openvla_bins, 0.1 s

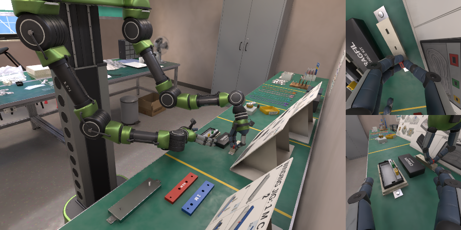R 160 106 1048, 80 11 59, 51 39 -77, 126, tips 0 -75 146, 12 74 147, -12 74 147. L 312 153 1027, -10 88 46, 40 46 -79, 0, tips 0 9 145, 12 -8 146, -12 -9 147. Base. Camera 596, 5 -90 -43

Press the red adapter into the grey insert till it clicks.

128 128 128 128 128 128 255 128 128 128 128 128 128 128 128 128 128 128 128 128 128 128 0 128 128 128 128 128 128 128 128 128 128 128 128
